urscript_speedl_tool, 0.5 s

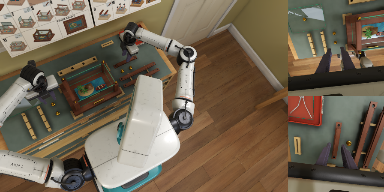R 89 1156 687, -1 100 0, 53 0 -85, 36. L -272 1020 348, 0 100 0, 85 -1 53, 32. Base. Camera 1237, 16 92 35, 99 -17 0

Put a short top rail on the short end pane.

speedl(in_tool([0.002, 0.001, 0.048, 0.00, 0.00, 0.00]), a=5) # right
rq_move(183) # right
speedl(in_tool([0.000, 0.000, 0.000, 0.00, 0.00, 0.00]), a=5) # left
rq_move(191) # left
set_base([0.000, 0.000, 0.000])
